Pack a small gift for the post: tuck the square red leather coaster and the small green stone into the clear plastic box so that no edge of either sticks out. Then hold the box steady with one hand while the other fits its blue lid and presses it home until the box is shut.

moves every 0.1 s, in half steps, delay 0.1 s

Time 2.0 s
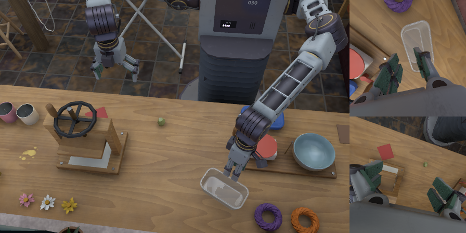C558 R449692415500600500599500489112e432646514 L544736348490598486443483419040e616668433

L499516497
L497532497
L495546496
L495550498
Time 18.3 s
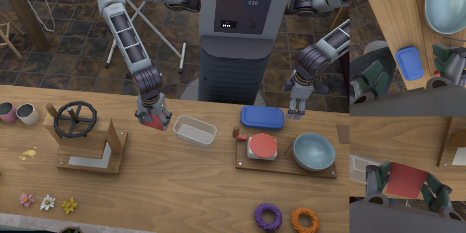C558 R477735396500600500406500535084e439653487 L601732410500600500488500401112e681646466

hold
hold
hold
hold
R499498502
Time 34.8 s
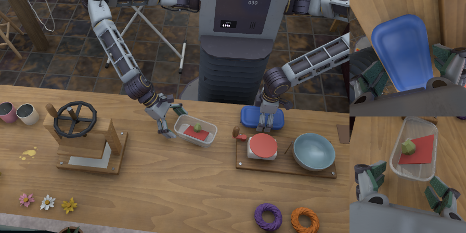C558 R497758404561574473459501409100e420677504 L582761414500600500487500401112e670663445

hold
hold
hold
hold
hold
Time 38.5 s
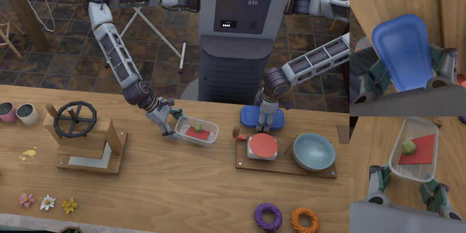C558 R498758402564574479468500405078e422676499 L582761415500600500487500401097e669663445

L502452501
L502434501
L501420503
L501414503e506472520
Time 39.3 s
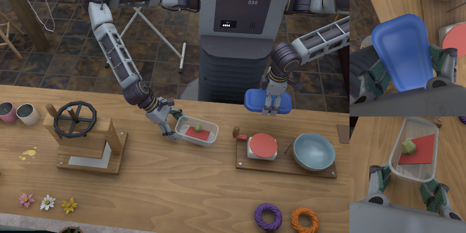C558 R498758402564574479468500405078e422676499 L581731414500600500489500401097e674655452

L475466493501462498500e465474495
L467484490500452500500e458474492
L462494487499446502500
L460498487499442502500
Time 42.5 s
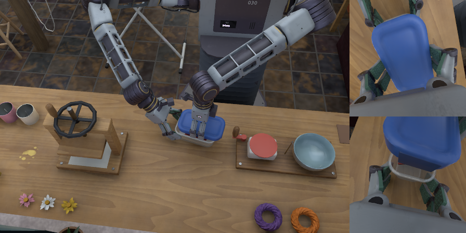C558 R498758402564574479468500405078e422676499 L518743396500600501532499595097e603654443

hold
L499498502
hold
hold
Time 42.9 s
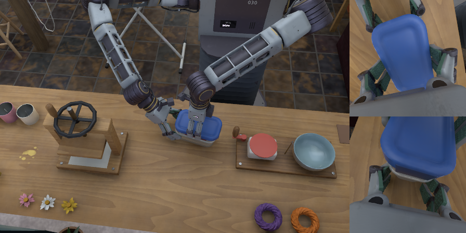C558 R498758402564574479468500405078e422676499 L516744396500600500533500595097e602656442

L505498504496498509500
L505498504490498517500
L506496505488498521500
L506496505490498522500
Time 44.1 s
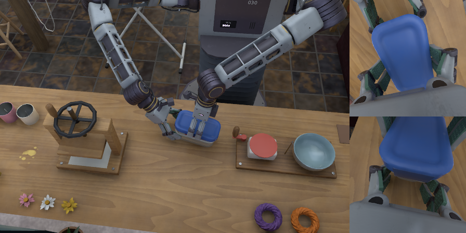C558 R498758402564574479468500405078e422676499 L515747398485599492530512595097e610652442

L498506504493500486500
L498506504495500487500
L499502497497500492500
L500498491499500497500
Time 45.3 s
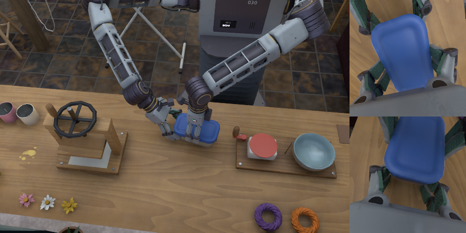C558 R498758402564574479468500405078e422676499 L514751396499600500532501595098e601660440

L504520502
L504522502
hold
hold
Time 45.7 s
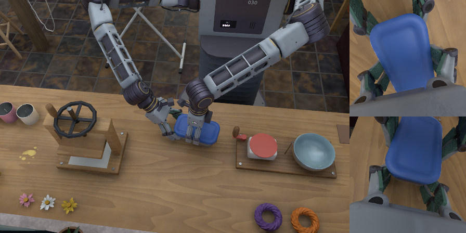C558 R498758402564574479468500405078e422676499 L515753396499600501532499595098e602663439

R503496503
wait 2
L504514502
L504518502
hold
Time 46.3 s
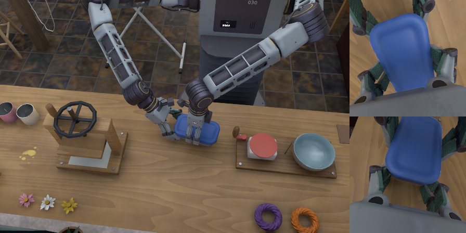C558 R498758402564574479468500405078e422676499 L514753396499600501532499595097e601663439

hold
hold
R503496503500500500526 L504506502
L504500502
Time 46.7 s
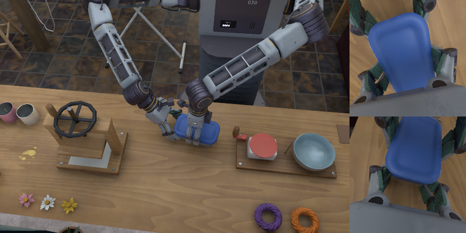C558 R498758402564574479468500405078e422676499 L514754396499600501532500595097e601663439

R496492505 L504498502
R488484508 L504496502
R477472512
R470458513 L504494502
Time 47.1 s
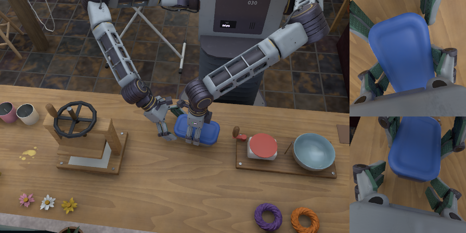C558 R496757403564574479468501405104e422676500 L514754396499600501531499595097e601663439

R466442513 L504490502
R465432515 L503484503
R471440511 L503482503
R481456509 L502482501
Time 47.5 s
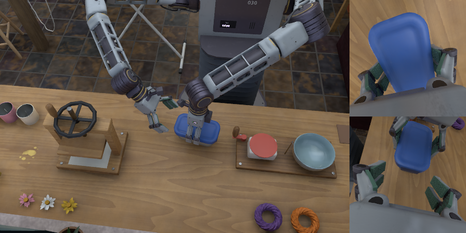C558 R488745406564574479468500405104e419676509 L515752396499600501531499595097e602662439

R491476505 L502488501
hold
L504496502
L504494502
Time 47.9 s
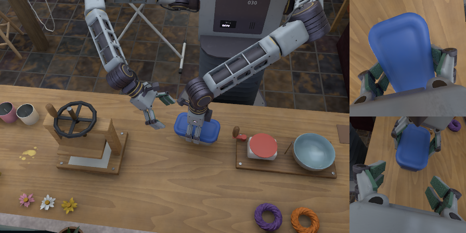C558 R486741406564574479468500405104e418676512 L515751396499600501531499595097e602662439

hold
hold
R505496504
hold
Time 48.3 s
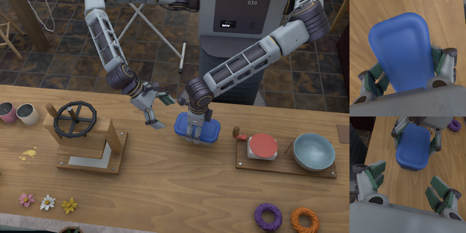C558 R486741406564574479468500405104e418676512 L515751396499600501531499595097e602661439

hold
hold
L503502503
L503508503
L501510503
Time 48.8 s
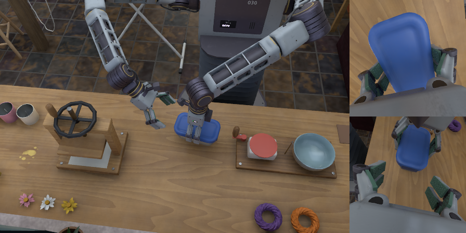C558 R486741406564574479468500405104e418676512 L515752396499600501531499595097e602661439

L502510501500500500515
L504506502
hold
hold
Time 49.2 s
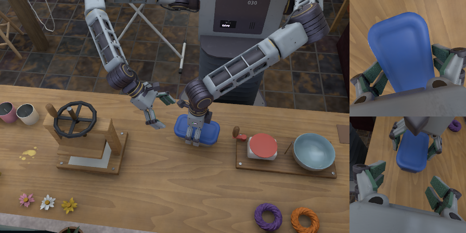C558 R486741406564574479468500405104e418676512 L515754396500600501531499595112e601663439

L501494503
L501482503
L503466503
L508446501
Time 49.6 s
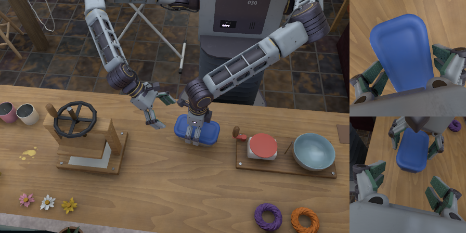C558 R486741406564574479468500405104e418676512 L515752396499600501531499595112e601662439

L514428498
L525418494
L532418492
L531436494
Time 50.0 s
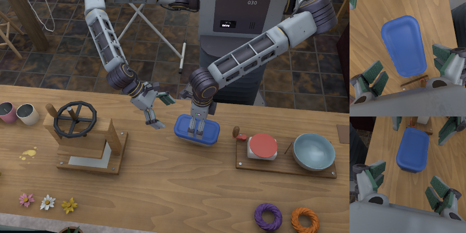C558 R486741406564574479468500405104e418676512 L518737395499600500531500595112e605656441

L523456497
L512476499
hold
hold
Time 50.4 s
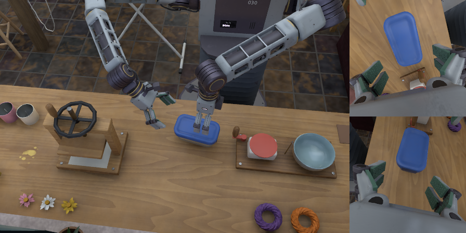C558 R486741406564574479468500405104e418676512 L522729394499600501531500595112e610652442

hold
hold
hold
L504498502
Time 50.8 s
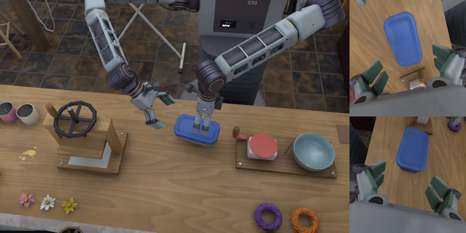C558 R486741406564574479468500405104e418676512 L522729394500600501531499595112e610652442

hold
L504498502
hold
hold
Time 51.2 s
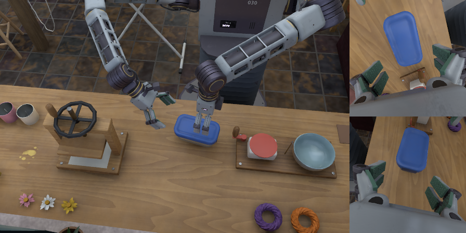C558 R486741406564574479468500405104e418676512 L522729394500600501531499595112e610652442

done
